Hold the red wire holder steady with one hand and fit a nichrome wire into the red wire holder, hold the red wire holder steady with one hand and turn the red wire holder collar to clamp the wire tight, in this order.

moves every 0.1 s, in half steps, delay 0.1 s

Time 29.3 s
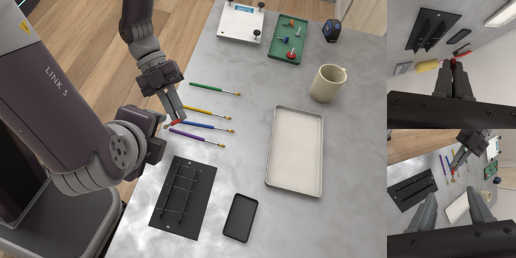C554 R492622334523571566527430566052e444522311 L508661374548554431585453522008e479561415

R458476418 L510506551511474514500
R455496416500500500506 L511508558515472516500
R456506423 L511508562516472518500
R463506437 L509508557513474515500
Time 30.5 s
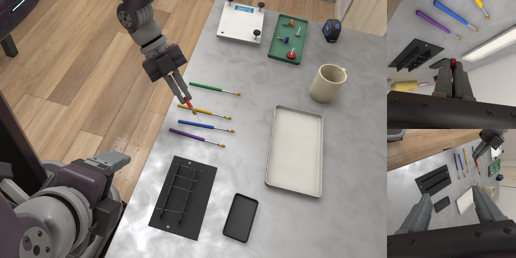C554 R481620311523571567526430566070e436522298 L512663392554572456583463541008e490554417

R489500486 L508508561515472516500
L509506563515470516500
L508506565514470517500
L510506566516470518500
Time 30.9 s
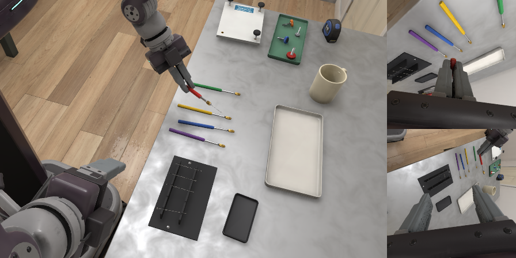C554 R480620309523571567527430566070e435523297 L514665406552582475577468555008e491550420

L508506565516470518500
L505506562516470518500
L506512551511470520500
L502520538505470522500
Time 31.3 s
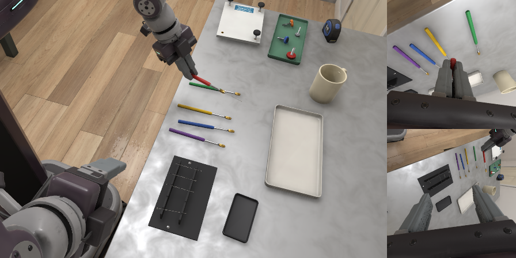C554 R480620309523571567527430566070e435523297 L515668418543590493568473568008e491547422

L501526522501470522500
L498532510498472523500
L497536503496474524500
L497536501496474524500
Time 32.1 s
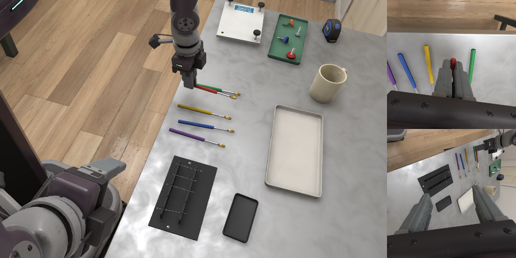C554 R480620309523571566527430566070e435523297 L515683422510600500540496592008e497558422

L497526497500482515500
L497530503501486512500
L498534504503490508500
L499528502
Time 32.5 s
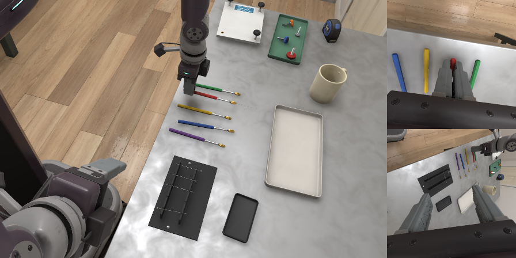C554 R480620309523571566527430566070e435523297 L515690422500600501530499596008e499565422

L499516502500498500500
L499506502
L498500499500500500500
L498498499
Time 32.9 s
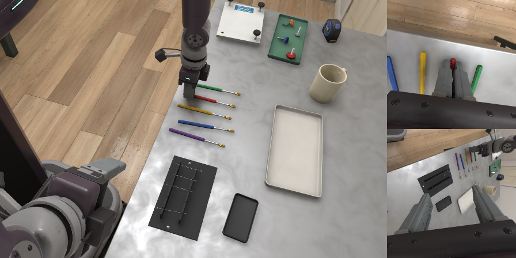C554 R480620309523571566527430566070e435523297 L515693422499600501529499596008e499568422

R498498499
hold
hold
L497498501500500500516
hold
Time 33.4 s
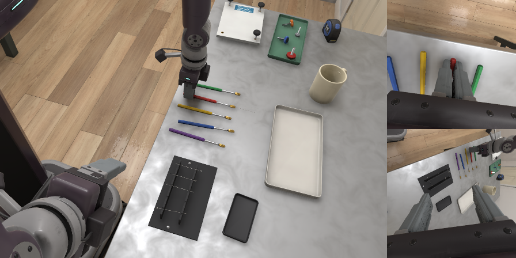C554 R480620309523571567527430566070e435523297 L515693422499600501529499596008e499568422

hold
hold
L498490499
L498476499
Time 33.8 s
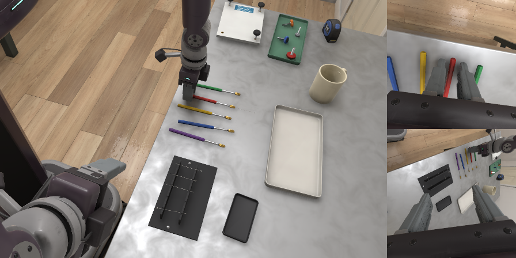C554 R480620309523571567527430566070e435523297 L515693422499600501529499596024e499567422

L498456504500500500509
L498436510
L497424516500500500521
L496420523
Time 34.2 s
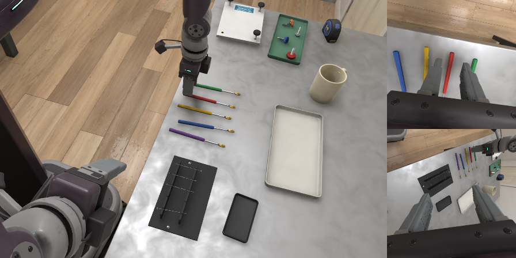C554 R480620309523571567527430566070e435523297 L515682423500600501529499596047e499555423

L495426526500500500512
L494438524
L496454518499500502505
L497468512
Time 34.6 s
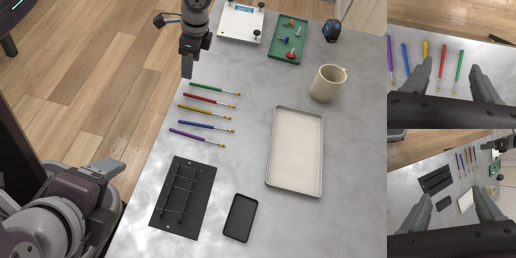C554 R480620309523571567527430566070e435523297 L514667428500600501529499596070e496542427

L497482507
L498492504
hold
hold
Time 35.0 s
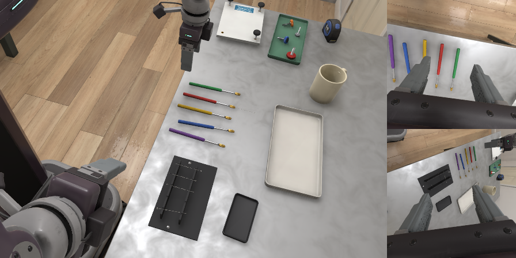C554 R480620309523571567527430566070e435523297 L514664429500600500529500596070e495540428

hold
hold
hold
hold
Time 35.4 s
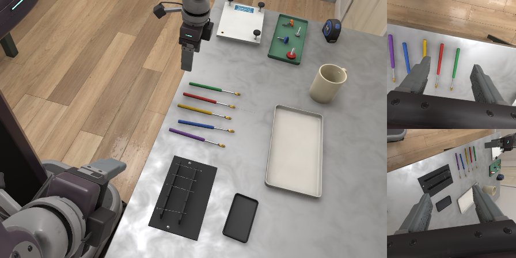C554 R480620309523571567527430566070e435523297 L514664429499600500529500596070e495540428

hold
hold
hold
hold
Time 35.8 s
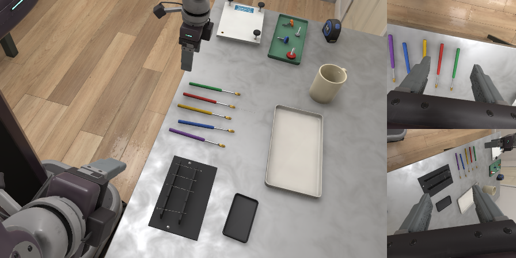C554 R480620309523571567527430566070e435523297 L514664429499600500529500596070e495540428

done
